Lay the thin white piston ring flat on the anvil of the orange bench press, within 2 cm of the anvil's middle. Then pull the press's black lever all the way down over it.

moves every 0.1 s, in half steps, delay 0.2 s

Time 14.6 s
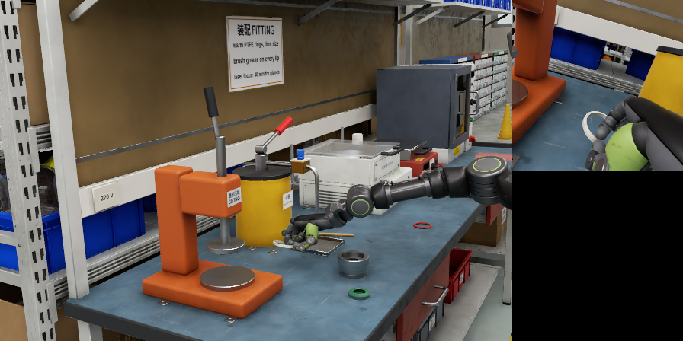C512 R518630606452585478432479571000t519540596i522557595m506550565r488547559l475545554e634584581

R448484408489530484500
R453486401487526478500
R456488399487522476500t500502500
R458498411490518478500t500502499i500498499
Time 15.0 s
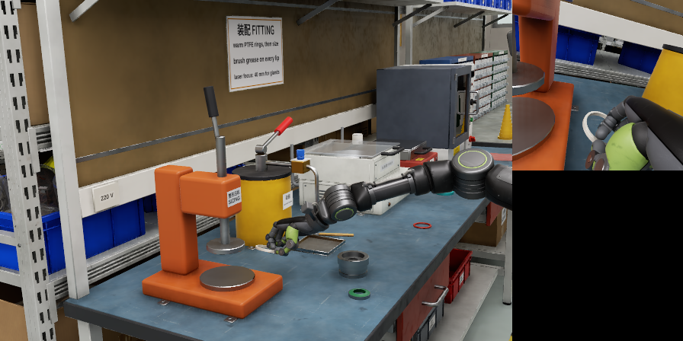C512 R508628591452586482446488583000t519540596i522557595m506550565r488547559l475545554e621578573

R457510429493512484500r500500499l500500499
R458522453496506491500t501503499i501497499m500500499
R463528473m500500498r500500498
R475526487l500500499
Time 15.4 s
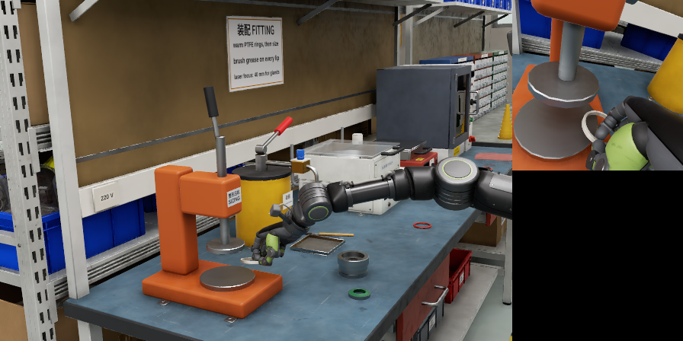C512 R497628572464591480458503591000t519541596i522557595m506550565r488547558l475545554e606579557

R486520492t500502499i500498499m500500499
R495512497m500500501r500500501l500500501
hold
Rm500500502
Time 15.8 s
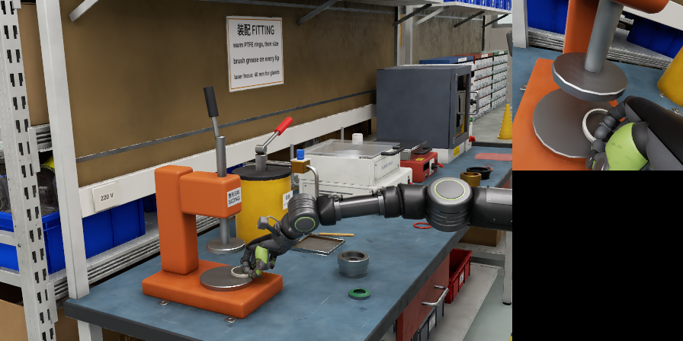C512 R493633569465591480458504591000t519541596i523557595m506550563r488547557l474545553e599587546

hold
Ri500499499
Rt500501500i500499500m500500499
Rt500499500i500501500m500500499
hold
Rt500497500i500502500
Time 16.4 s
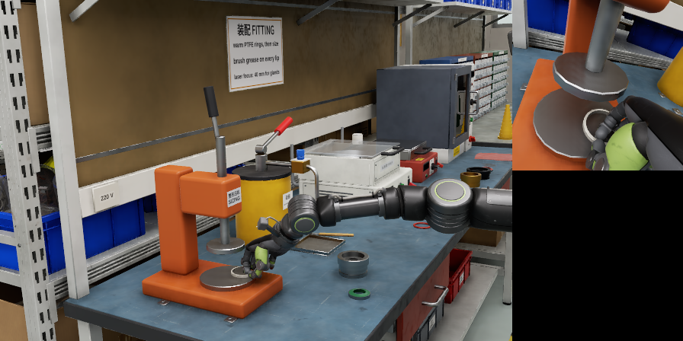C512 R492633569465591480458503591000t519541596i522557595m506550565r488547558l474545554e599588546

Ri500503501
Rt499493502i499506501m500500501
Rt499489503i498509501m500500502r500499502l500500501
Rt499488504m500500506r500499504l500499503
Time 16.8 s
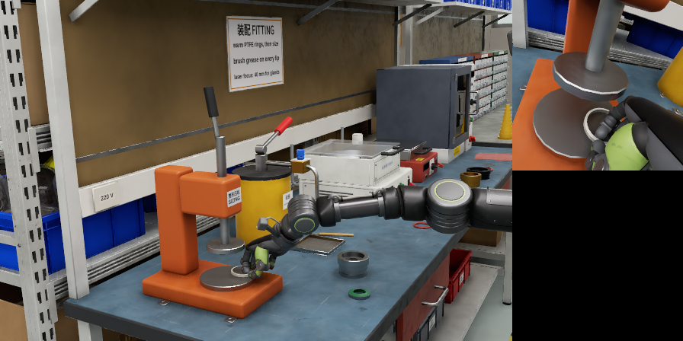C512 R492634569465591480458503591000t519539595i522559596m506550564r488547558l474545554e599588546

Rt499488504i499504501m500500503l500499503
R501500498t499491502m500500503r500500503l500500503
R501490498t499493501m500501503
R504476500499500502500l500500501
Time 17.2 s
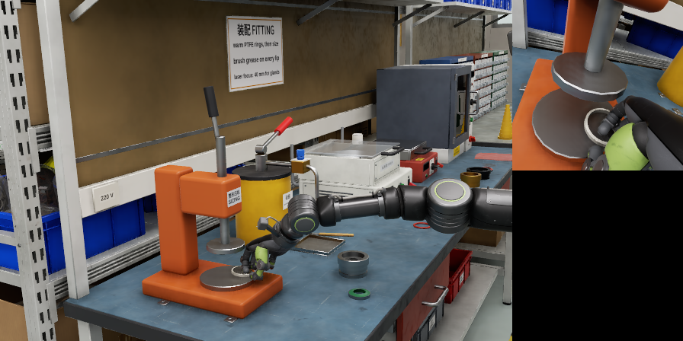C512 R493633569465591480458503591011t519531597i521568597m507549568r488546561l474544556e599588546

R513472517497500510500t500503500r500500501
R523480535491502518500t500505500e542470577
R533494546488502523500t500505499
R540504543488500523500t500505499
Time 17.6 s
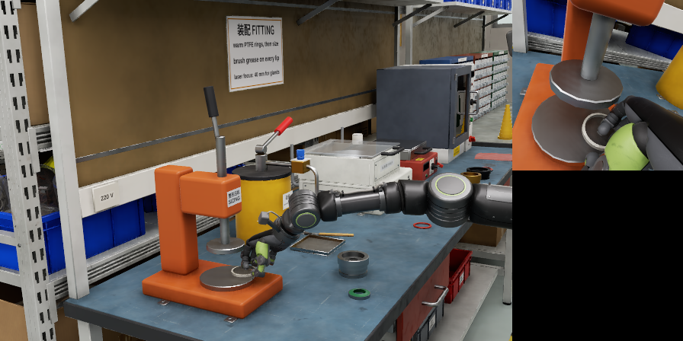C512 R493630570462590479458503591018t518525598i521568597m507550571r488546563l474544558e601584550

R533514527493500515500t500501498i500499499m500500499
R515518509t501503498i501497498m500499498r500500498l500500499
R496514495t500502500i500500499m500500499r500501500l500500501
R483506490t500501500i500499500l500501500
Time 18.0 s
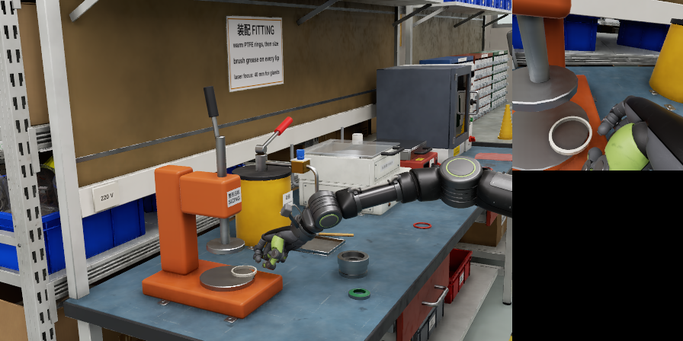C512 R500631579449582474458503591012t518531597i521568597m507550571r488546563l474544558e612580565

R473500486t500500501i500502501m500500501r500500501l500500501
R467498485t500501500i500501501
R466498482
R466498482t500501500
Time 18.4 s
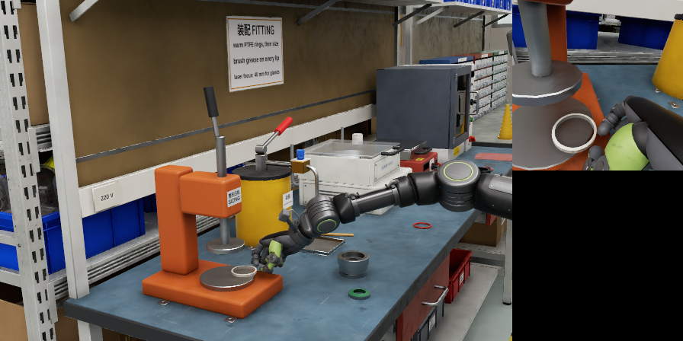C512 R497633578449582474458504591010t519532597i521567597m507550570r488547563l474544558e609582562

R472498485
R480500490
R497496498
R512492503
